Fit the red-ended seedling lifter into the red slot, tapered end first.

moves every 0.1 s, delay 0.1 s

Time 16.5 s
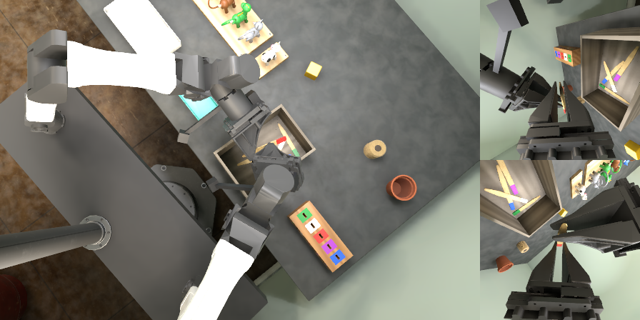C583 R516700283544552574468432566011 L507708276555551434474585545008

L500501500500500500497
hold
L500500499500500500497
hold
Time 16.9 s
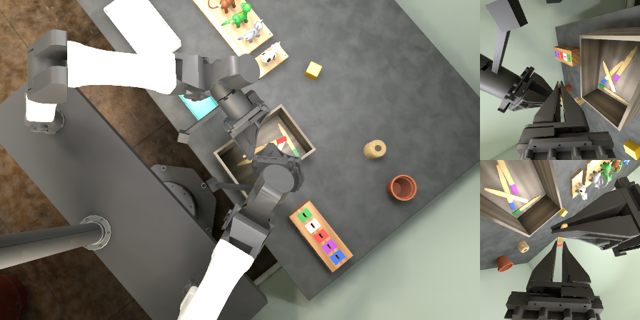C583 R516700283544552574468432566011 L507708277555552434473585545002

hold
R500500499500500501513 L501499499500501499506
hold
hold
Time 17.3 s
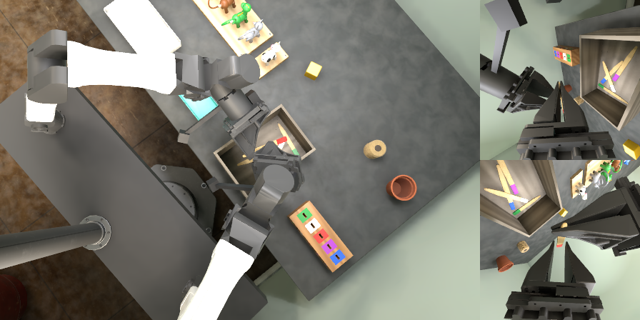C583 R516700283544552573469432567020 L507709277555552434473585545002

hold
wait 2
R501499499501498502500 L500503500503504495500
R504497497502494505500 L499508501510510487500
R506495495502491507500 L500511503517516480500
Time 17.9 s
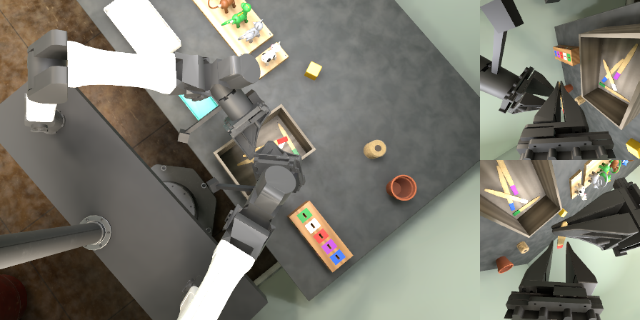C583 R517700282542552575469431565024 L508709277555552434478585548002

R506495494501489507500 L501513504520519477500
R506495492500488506500 L503513505521519476500
R506494490500488505500 L504514506520518476500
R504493489499488504512 L505513507520518476500
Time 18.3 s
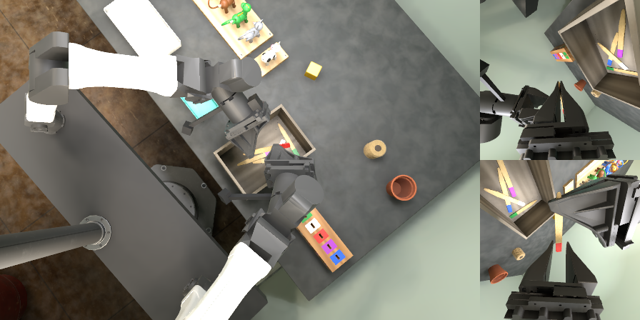C583 R519697280527553580466428560024 L508713278555553435515571569002

R502493487499487504500 L506512507521519476500
R500493485498487503500 L508511507521519476500
R498493484497487502500 L510509507521518476500
R497494483496487501500 L511507507520518476500
